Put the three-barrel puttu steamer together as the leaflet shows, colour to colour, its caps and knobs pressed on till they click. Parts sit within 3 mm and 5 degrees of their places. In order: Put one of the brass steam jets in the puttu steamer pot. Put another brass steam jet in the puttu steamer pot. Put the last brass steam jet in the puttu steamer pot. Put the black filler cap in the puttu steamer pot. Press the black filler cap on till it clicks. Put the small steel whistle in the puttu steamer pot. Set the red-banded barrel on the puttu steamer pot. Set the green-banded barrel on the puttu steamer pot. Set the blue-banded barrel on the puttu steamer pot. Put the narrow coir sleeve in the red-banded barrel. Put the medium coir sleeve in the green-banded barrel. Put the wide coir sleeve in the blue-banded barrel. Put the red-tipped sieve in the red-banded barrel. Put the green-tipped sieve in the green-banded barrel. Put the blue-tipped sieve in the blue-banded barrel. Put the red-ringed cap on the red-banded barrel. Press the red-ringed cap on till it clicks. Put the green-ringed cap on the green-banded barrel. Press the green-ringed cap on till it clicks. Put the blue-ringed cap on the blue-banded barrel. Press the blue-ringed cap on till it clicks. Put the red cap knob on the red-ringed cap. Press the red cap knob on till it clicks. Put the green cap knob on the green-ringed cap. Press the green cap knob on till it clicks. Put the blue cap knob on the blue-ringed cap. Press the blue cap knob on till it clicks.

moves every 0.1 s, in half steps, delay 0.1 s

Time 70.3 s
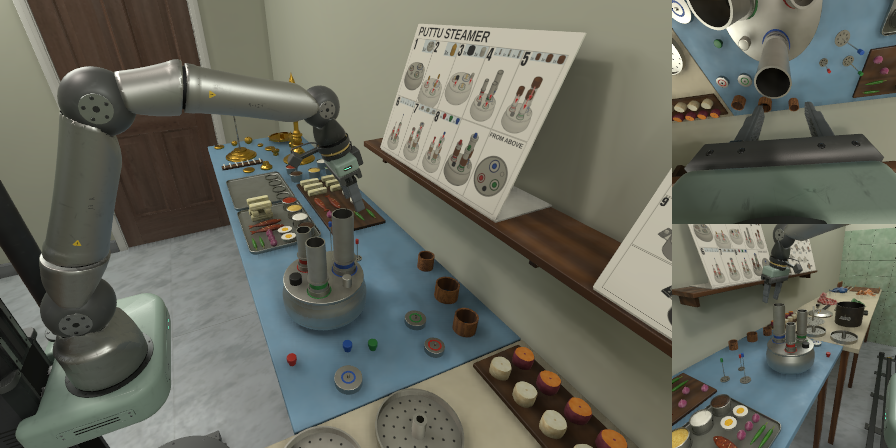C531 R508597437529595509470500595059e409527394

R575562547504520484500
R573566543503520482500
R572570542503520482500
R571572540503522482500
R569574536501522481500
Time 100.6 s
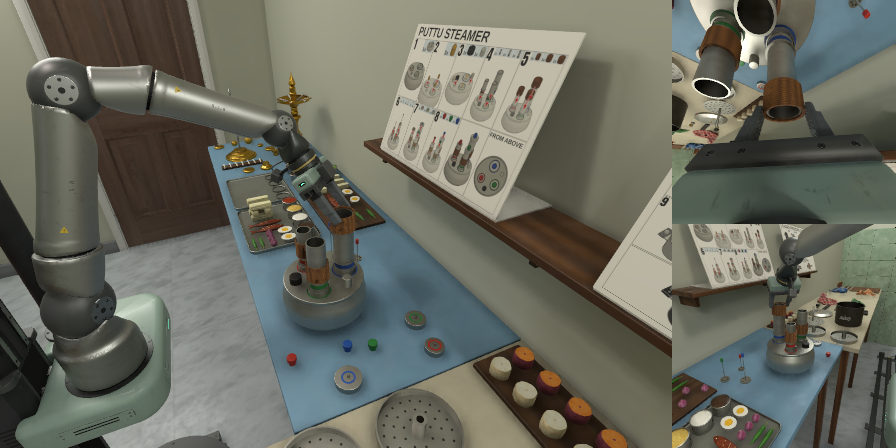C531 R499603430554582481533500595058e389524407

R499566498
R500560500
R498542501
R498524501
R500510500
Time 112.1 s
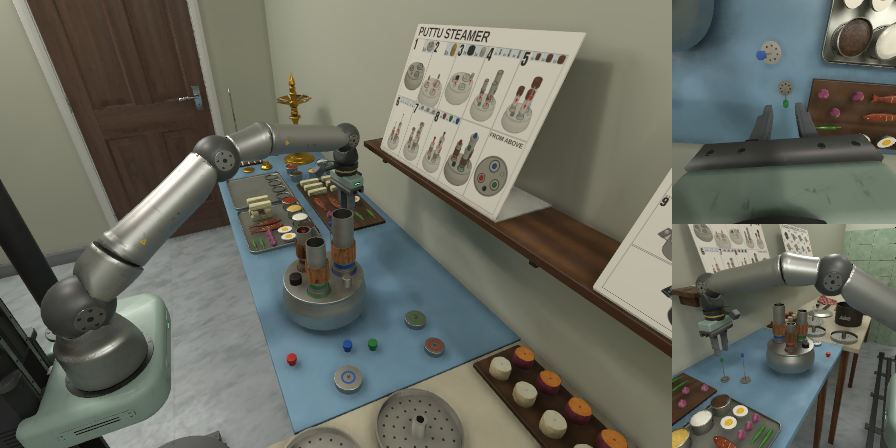C531 R503635493500600500449500586032e432567437

R502508503
hold
hold
hold
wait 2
R501508497
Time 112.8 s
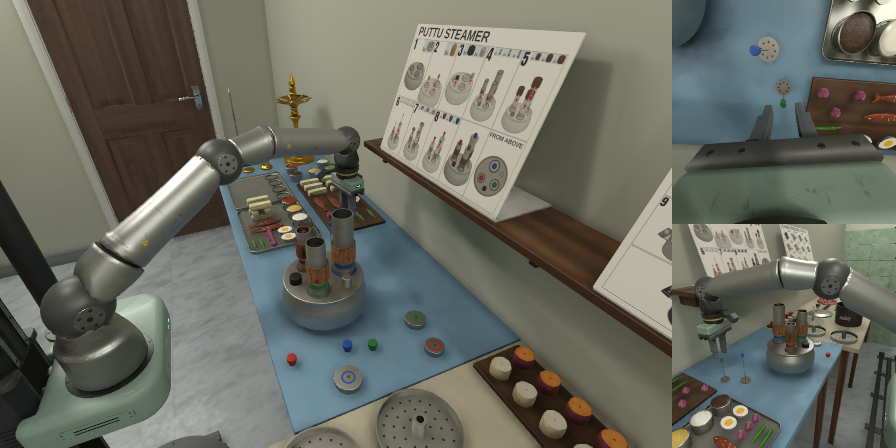C531 R503637494500600500449500586032e433569438

R500516496
R499520498
R498518501
R500512500
hold
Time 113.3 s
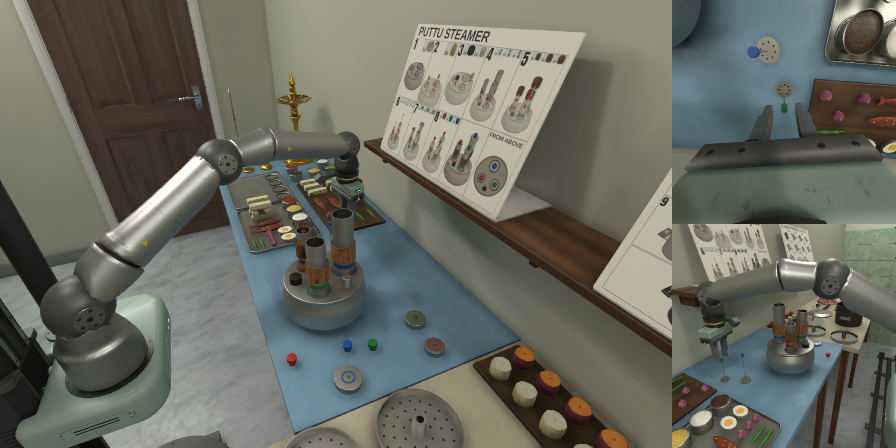C531 R503641493500600500449500586032e432569438

hold
R500500500500500500468
hold
hold
hold
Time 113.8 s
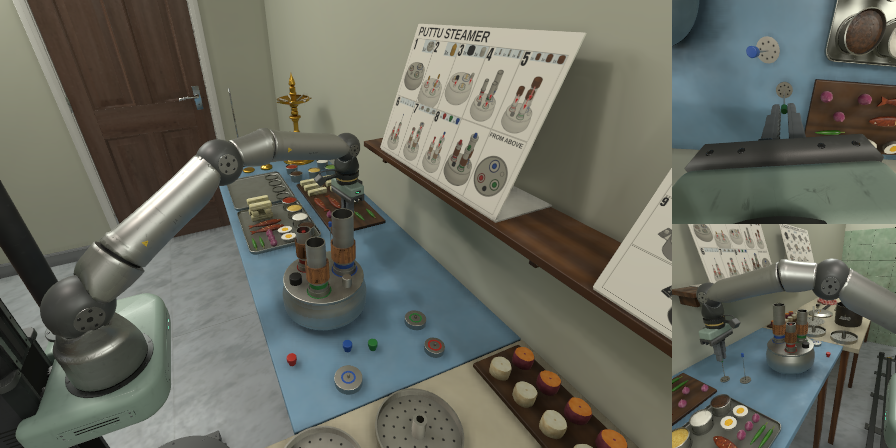C531 R503641493500600500449500586009e433569438

R500496500
R500478500
R499452498
R496422493
R491402484
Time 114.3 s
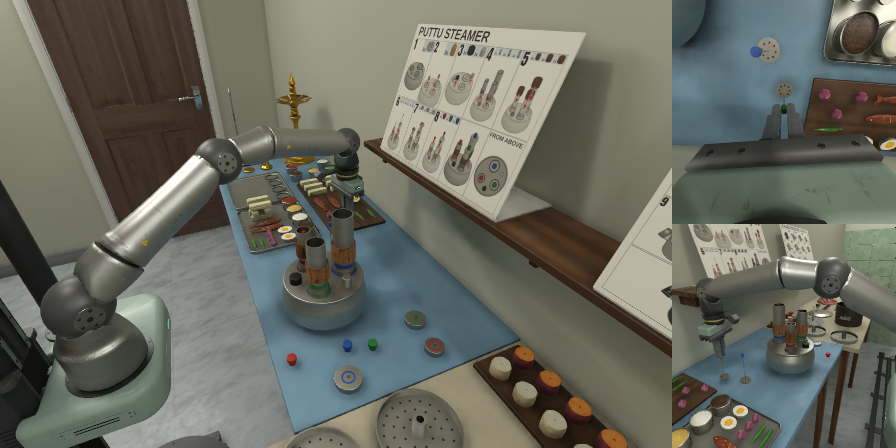C531 R503636493500600500449500586009e432568438

R486396471
R481400463
R474408450
R469414442e455428461
R464420433e447428456
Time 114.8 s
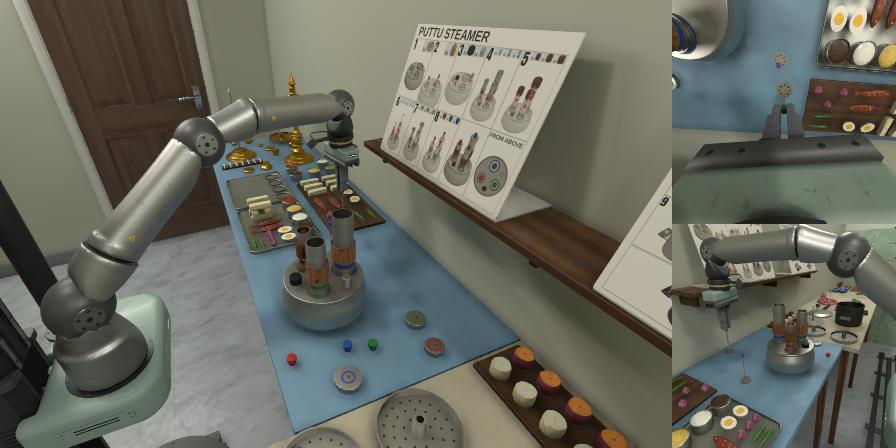C531 R499609484500600500449500586009e426553430

R460430426
R461438419
R462442418
R466446413
R471450406
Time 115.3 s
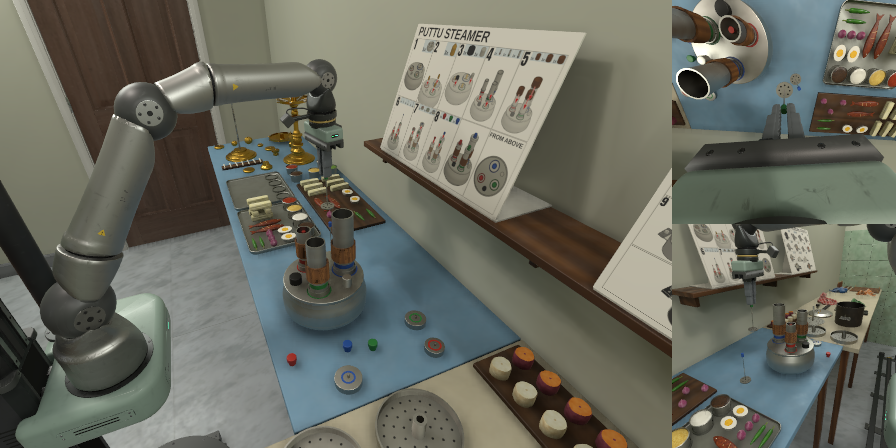C531 R488590463500600500449500586009e411534415

R478456402
R486464400
R493474396
R501480393
R504488394
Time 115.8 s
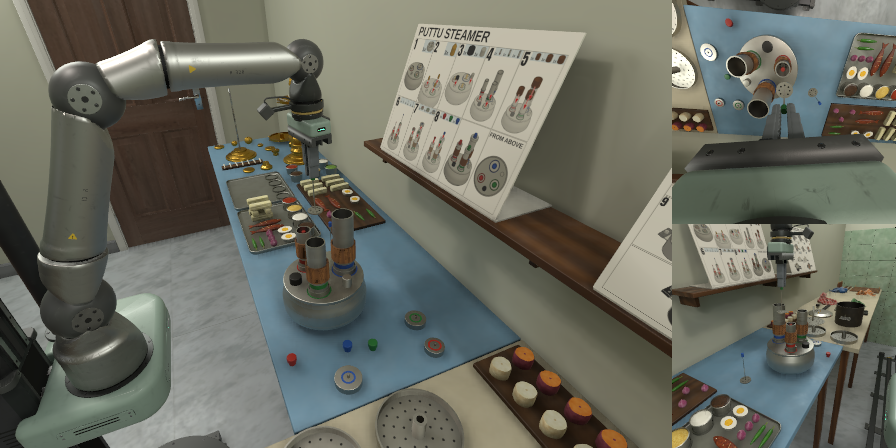C531 R482579436500600500449500586009e400524398

R505496400
R505506424
R504514451
R503510477
R501504495
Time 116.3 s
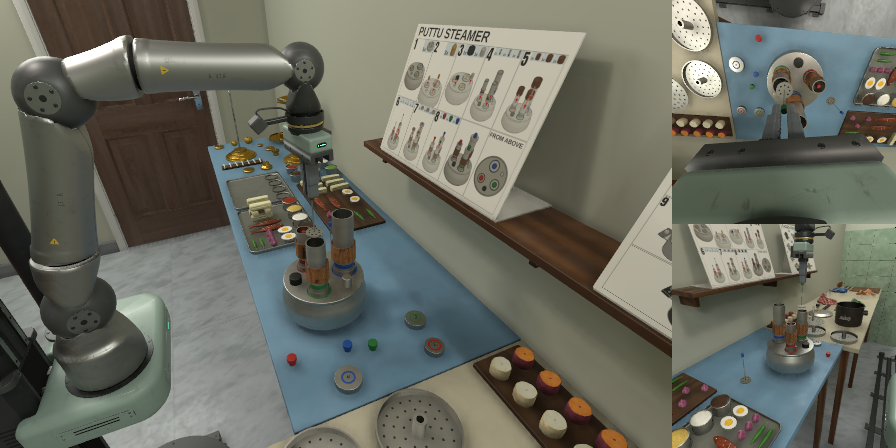C531 R483579412500600500449500586009e395522390

hold
hold
hold
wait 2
R500510500
R498518501
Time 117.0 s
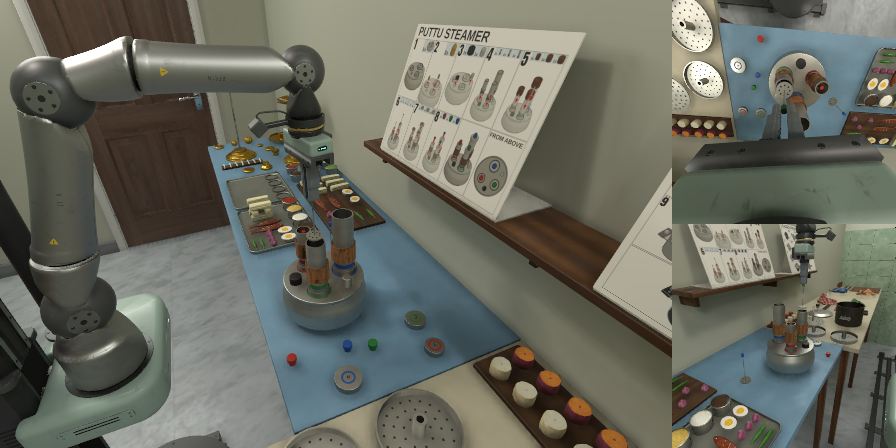C531 R483579412500600500449500586009e395522390

R498520501
R500520500
R500528500
R500538500
R500554500
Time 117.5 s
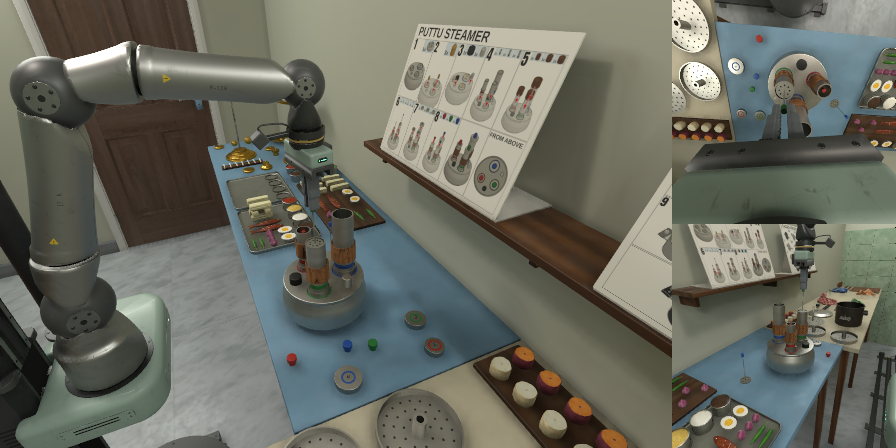C531 R483585412500600500449500586009e395522390

R500566500
R500566500
R500558500
R500540500
R500524500
